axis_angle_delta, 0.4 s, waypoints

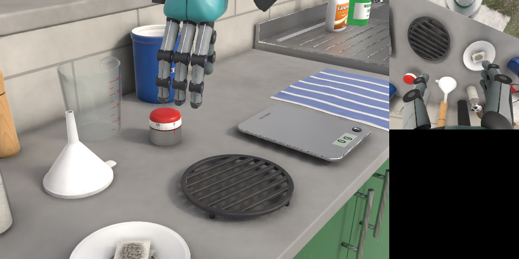R 363 -310 225, 4 -3 -100, 38 92 -2, 94, tips 0 -54 124, 19 54 124, 0 54 124, -19 54 124. Camera 402 214 404, -7 -90 -43, -100 8 -1

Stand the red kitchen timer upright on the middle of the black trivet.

position: 1.8 -16.3 -3.5; rotation: -0.11 -0.16 -0.98 22.4; gripper: 10.0; thumb: 0.0 -0.4 -0.2; index: 0.0 0.2 -0.1; middle: 0.0 0.2 -0.1; ring: 0.0 0.2 -0.1
